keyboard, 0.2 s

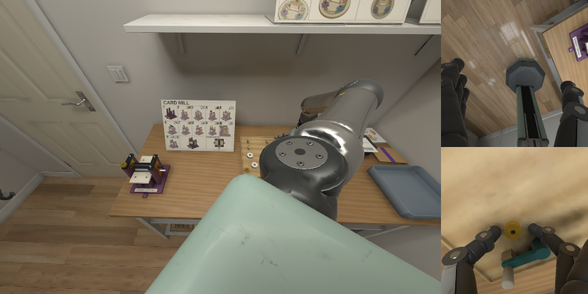R 439 678 610, -2 100 2, -90 -2 43, 37, tips 0 -28 145, 23 102 129, 0 27 147, -23 102 129. L -551 331 85, 0 100 0, 59 0 81, 126, tips 0 76 145, 23 -74 147, 0 -74 147, -23 -74 147. Base. Head -54 48. Camera 704, 0 75 67, 100 0 0

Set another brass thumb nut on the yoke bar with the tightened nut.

R> x7 thumb 0 4 1 middle 0 -6 1
